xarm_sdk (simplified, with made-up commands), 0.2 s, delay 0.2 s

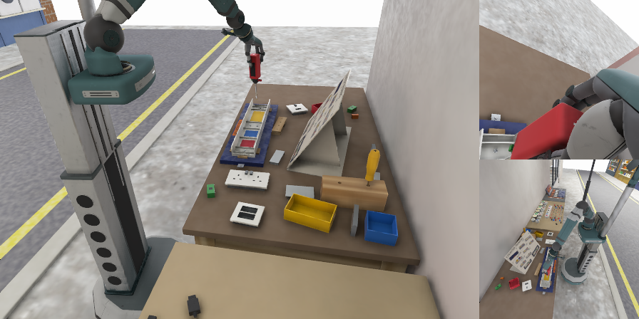R 502 483 264, 3 1 -100, 68 74 3, 36, tips 10 19 124, 24 67 125, 8 73 126. Base. Camera 550 -993 688, -8 84 -54, 100 7 -3
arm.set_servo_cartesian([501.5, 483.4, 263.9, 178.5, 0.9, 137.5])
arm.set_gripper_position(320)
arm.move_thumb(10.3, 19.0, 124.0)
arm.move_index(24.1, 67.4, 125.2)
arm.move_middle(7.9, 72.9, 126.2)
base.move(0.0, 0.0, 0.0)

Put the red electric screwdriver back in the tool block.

arm.set_servo_cartesian([521.5, 392.8, 264.0, 178.6, 0.9, 130.5])
arm.set_gripper_position(186)
arm.move_thumb(16.3, 60.0, 109.0)
arm.move_index(21.3, 48.7, 119.1)
arm.move_middle(5.8, 51.9, 117.2)
base.move(0.2, 0.0, 0.0)
